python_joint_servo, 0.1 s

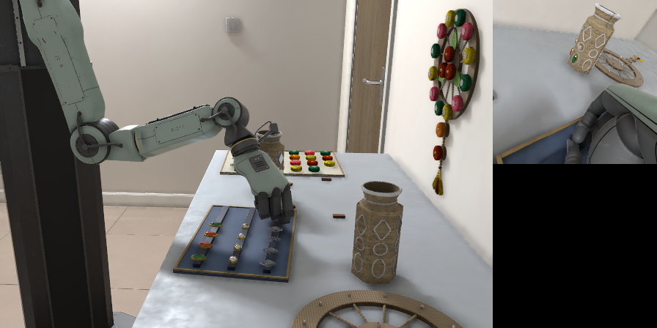R joints -49 8 101 -24 -81 57, 489 370 14, 1 17 -98, 99 -11 -1, 3, tips 22 40 129, 24 70 131, 8 54 76, -14 52 67. Torso joints 644. Camera 1261 -188 431, -82 50 -29, 52 85 1
arm.servo_j([-0.854, 0.147, 1.761, -0.427, -1.408, 0.986])
arm.gripper.move(0.003)
arm.move_thumb(0.022, 0.040, 0.129)
arm.move_index(0.024, 0.070, 0.131)
arm.move_middle(0.008, 0.054, 0.076)
arm.move_ring(-0.014, 0.052, 0.067)
torso.move(0.644)

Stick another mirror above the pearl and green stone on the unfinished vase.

arm.servo_j([-0.832, 0.167, 1.754, -0.374, -1.444, 0.966])
arm.gripper.move(0.000)
arm.move_thumb(0.023, 0.047, 0.126)
arm.move_index(0.025, 0.064, 0.128)
